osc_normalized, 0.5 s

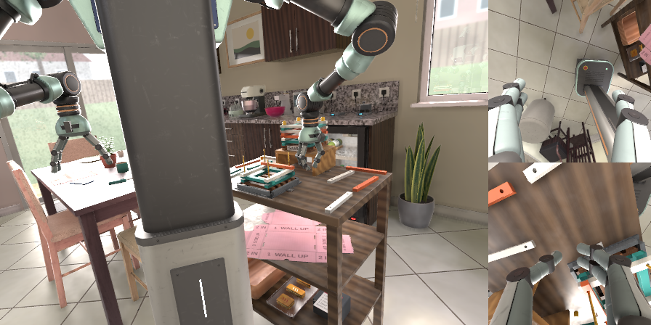R 253 -462 98, 2 1 -100, -13 99 1, 22, tips 0 -20 146, 12 19 147, -12 19 147. L 259 299 221, 0 0 -100, 0 -100 0, 126, tips 0 75 145, 12 -74 147, -12 -74 147. Base. Camera -626 -9 385, 94 -21 -26, -24 -97 -9

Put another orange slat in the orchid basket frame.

[-0.256, -0.407, -0.125, 0.008, 0.028, -0.753, 0.67, 0.000, 0.000, 0.000, 0.000, 0.000, 0.000, 0.000, 0.000, 0.000, 0.000, 0.000, 0.000, 0.000, 0.000, 0.000, -1.00, 0.000, 0.000, 0.000, 0.000, 0.000, 0.000, 0.000, 0.000, 0.000, 0.000, 0.000, 0.000]
